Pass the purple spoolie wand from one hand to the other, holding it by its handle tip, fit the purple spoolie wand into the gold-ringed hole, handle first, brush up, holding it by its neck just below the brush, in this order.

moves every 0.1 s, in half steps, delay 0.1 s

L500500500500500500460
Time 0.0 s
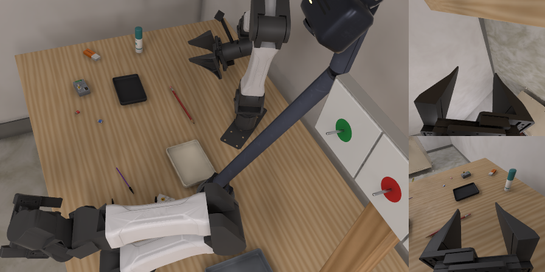C549 R508719519411545497489486598075 L426720373433550554482560422075

L506500508496504499460
L514500518490510498461
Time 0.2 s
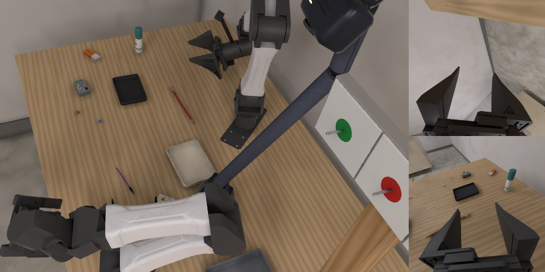C549 R508719519411545497489486598075 L426720373433550554481560422060

L524502530483516494500
L531500542477522495500
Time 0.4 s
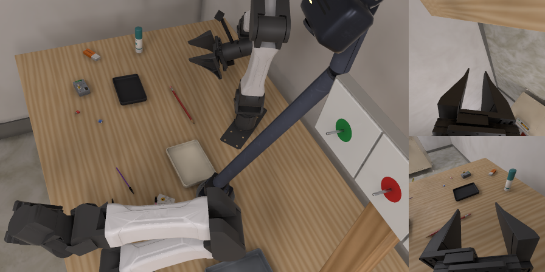C549 R508719519411545497489486598075 L428721375436554555479557420032

L536502551473526494500
L537506554471526491500
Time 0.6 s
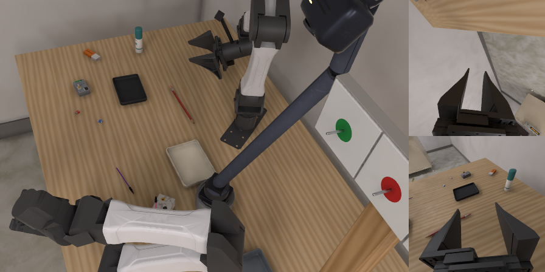C549 R508719519411545497489486598075 L431721379442560556473550418032

L538508552471524491500
L538510550471524491500
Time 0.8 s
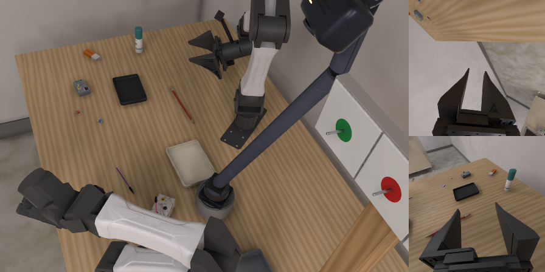C549 R508719519411545497489486598075 L435722385449567554467543416032

L538512550471526491500
L539516552471526491500
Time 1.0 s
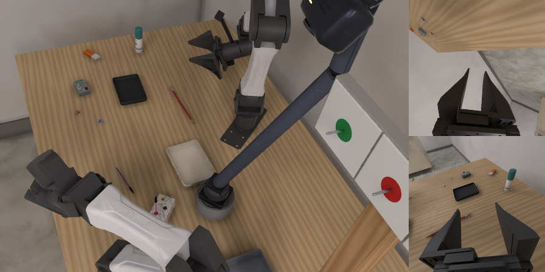C549 R508719519411545497489486598075 L439723390456573552460536415032

L541520554471526491500
L539520552471526491500
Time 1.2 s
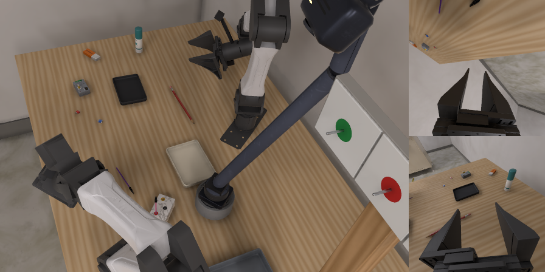C549 R508719519411545497489486598075 L443725395463580548453529416032

L538518550471526491500
L539518552471526491500
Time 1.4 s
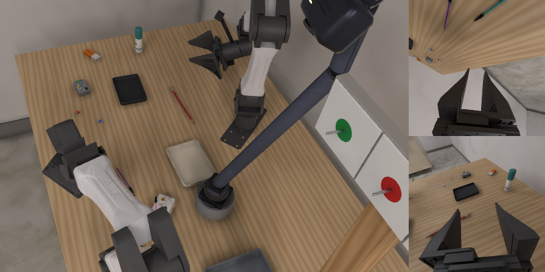C549 R508719519411545497489486598075 L447727400470585543446522418032

L539522552471526491500
L540524550471526491500
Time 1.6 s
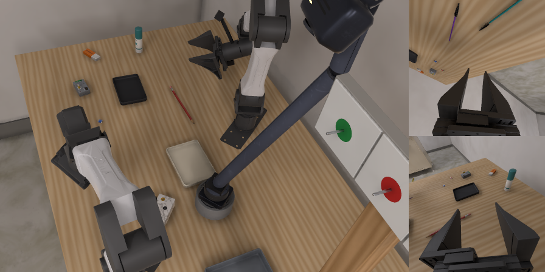C549 R508719519411545497489486598075 L450728405476590537440516422032

L540528550471528491500
L539530552472528489500
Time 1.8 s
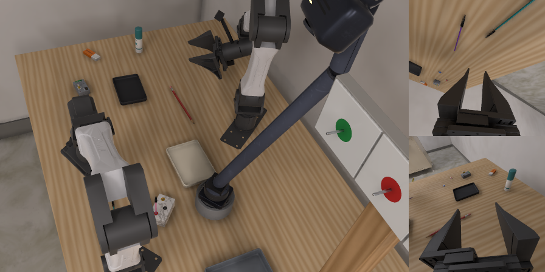C549 R508719519411545497489486598075 L454731410482594529433510426032

L538532552472526489500
L540534550471526491500
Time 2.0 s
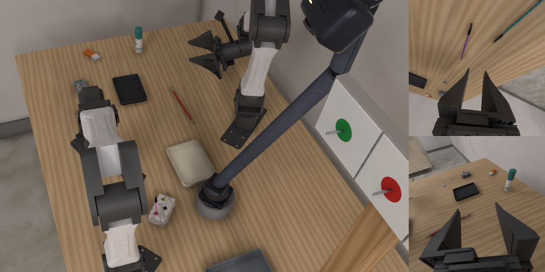C549 R508719519411545497489486598075 L458734415488597522427506432032

L537532545475524492500
L529528533481520494500
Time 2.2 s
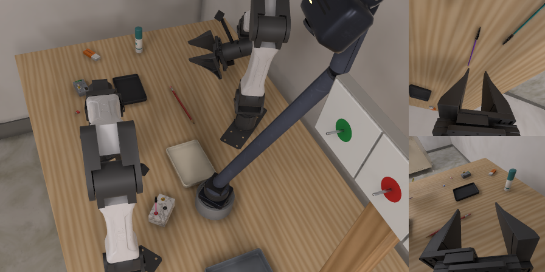C549 R508719519411545497489486598075 L463738421492599512420501440032

L518518520487512495500
L512510511492508498500
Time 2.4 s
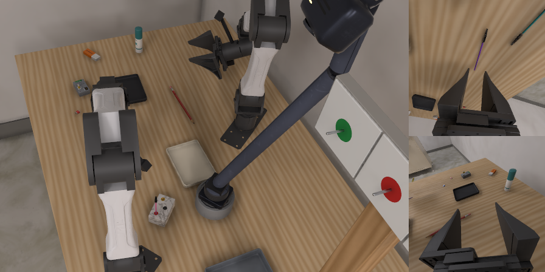C549 R508719519411545497489486598075 L464739423494600508418500443032

L505504505
hold
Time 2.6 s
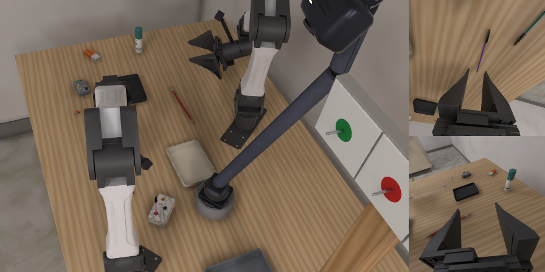C549 R508719519411545497489486598075 L465740423495600506417499445032

hold
L497508505500502500488
L492516508
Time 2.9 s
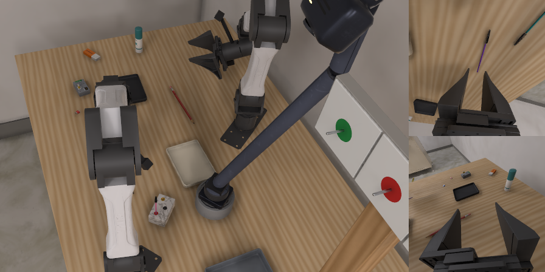C549 R508719519411545497489486598075 L465740423495600506417499445032

L490524510
L486528507
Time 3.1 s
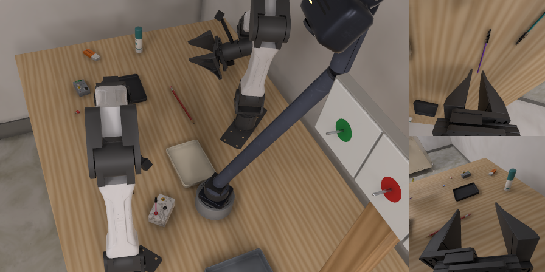C549 R508719519411545497489486598075 L464741424495600506416499446020

L487528505
L491526502498502500500
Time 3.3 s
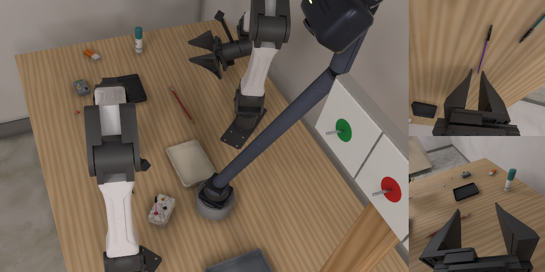C549 R508719519411545497489486598075 L463744425494600506416499446020

L496522501
L498518500
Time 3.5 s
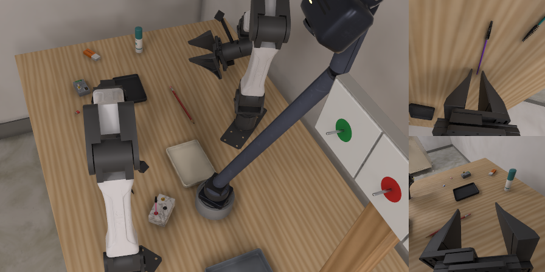C549 R508719519411545497489486598075 L462746426494600506416499446020

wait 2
L500512498
hold
L498514498
hold
L498512498500500500480
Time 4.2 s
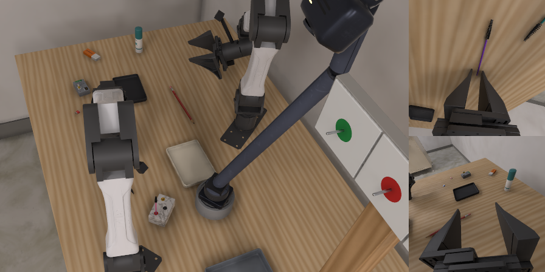C549 R508719519411545497489486598075 L462747426495600506415499447020

L498510498
L497508495
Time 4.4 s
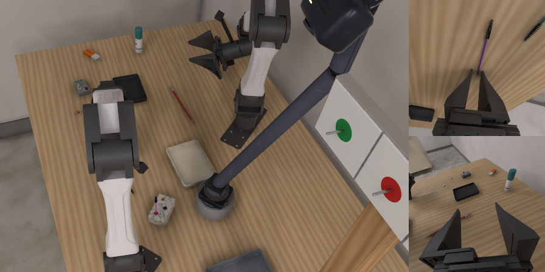C549 R508719519411545497489486598075 L462747426495600507415499447009

hold
hold
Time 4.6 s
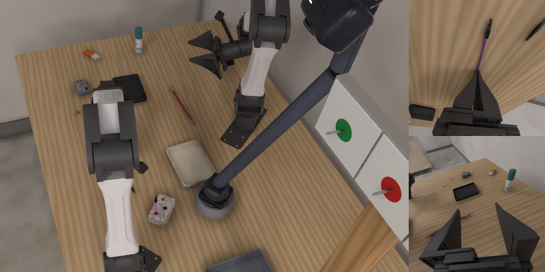C549 R508719519411545497489486598075 L462747426495600507415500447002

R492496488504494499460 L497492495
R483490476511486496460 L500476500497498497500
R474486459518476494464 L506464512498494489500
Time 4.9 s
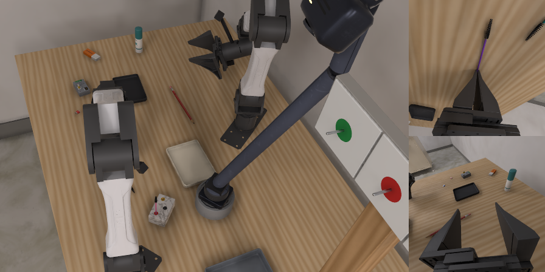C549 R507719518411545496488485598066 L462746426495600507416499447002

R470484450522470495500 L512460529502490482500
R469484446526468496500 L517466541501486476500
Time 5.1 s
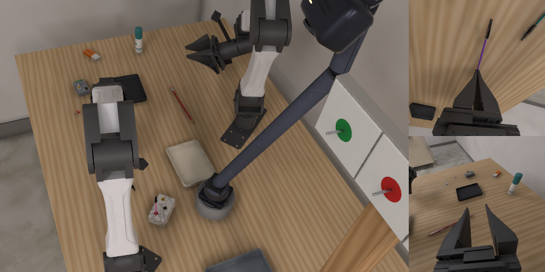C549 R505717514412547492481480596032 L463743426498600505416501445002

R472484444526468496500 L521474544500482471500
R476486443526468496500 L522480546499482469500
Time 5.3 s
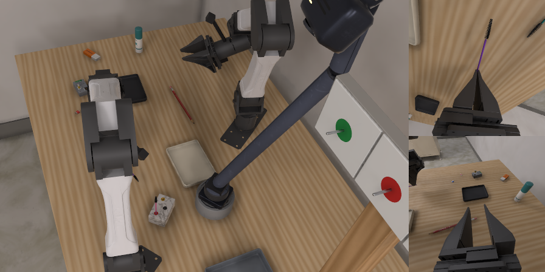C549 R501716509414549486470473591030 L465739430506600507419508442002

R478490444527468498500 L524482547499482469500
R480492442529468498500 L523480550501480467500
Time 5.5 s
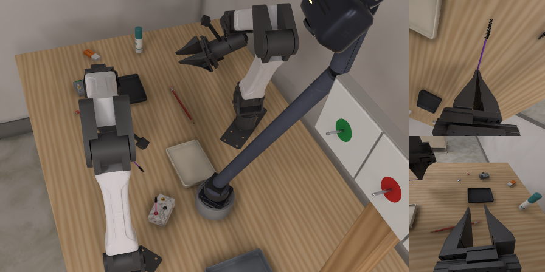C549 R498714502417552480458464583030 L468737436518598507426518436002

R484494443529468500500 L523480550501480467500
R489496442526468502500 L523480552501480467500
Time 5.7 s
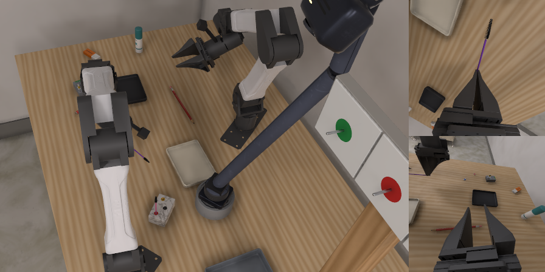C549 R496713498419554477451459577030 L470735440526596508431524432002

R491498442526468504500 L525480553501482467500
R491498441528468504500 L525480551502482466500
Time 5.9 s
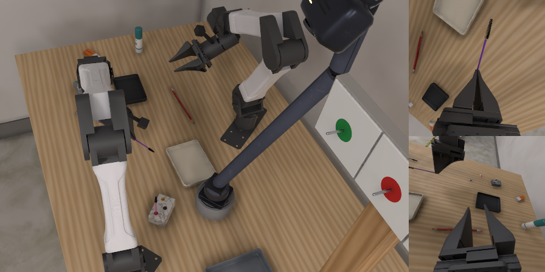C549 R495713492421556474444452567030 L472733445536593511439532428002

R493502439527468506500 L525480551500482465500
R498504438527468508500 L524480548499480467500
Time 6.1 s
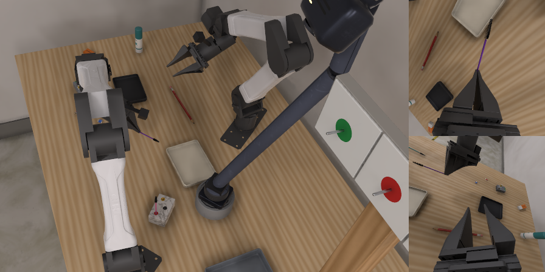C549 R494712487423557470438446556030 L475731450545588514447539425002

R502508439524468510500 L521480550501480467500
R504508437526468510500 L523480550502480466500
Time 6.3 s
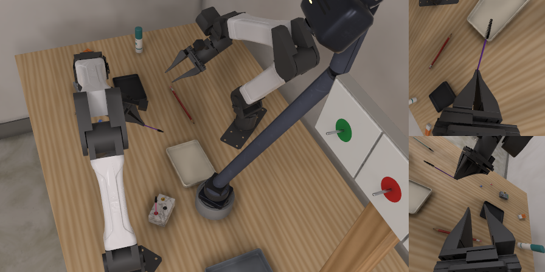C549 R493712481425558467434439544030 L477729455554582517457544422002

R505510442524470512500 L521482552501482467500
R507510450520474511500 L517486543500484473500
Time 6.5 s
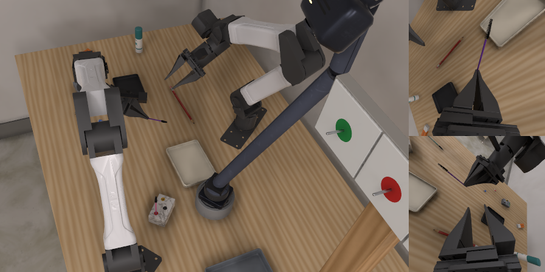C549 R493713473427558464432433528030 L480726461564574522470550419002

R506510464515480507500 L511488533501488480500
R505506479509488506500 L506494520
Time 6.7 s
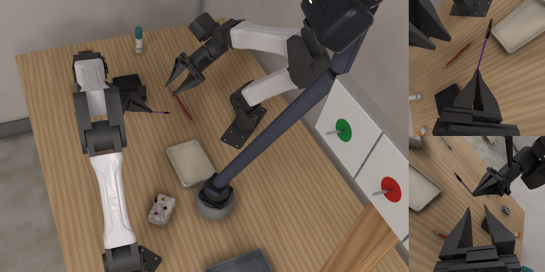C549 R494714469428558462432429520030 L482725464568569525477552418002

L502498511501496494500
R501502496 L499500504500498498500
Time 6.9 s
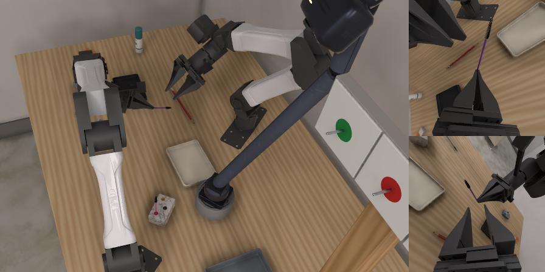C549 R494714467429558460433428515030 L483724466570566526481553417002

R500502498502498500500
hold
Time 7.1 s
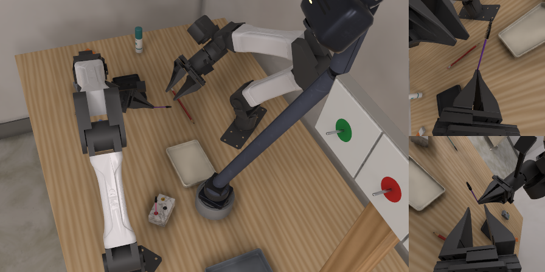C549 R494714467429558460433427514030 L482724466570566527482553417002

R500502500
hold
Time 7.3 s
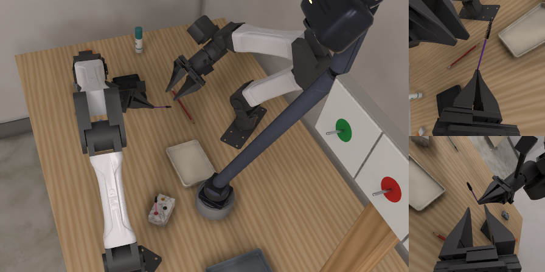C549 R494714467429558460433427514030 L482724466570566527482553417002

hold
R495506493502498502492
R489510483503498505500
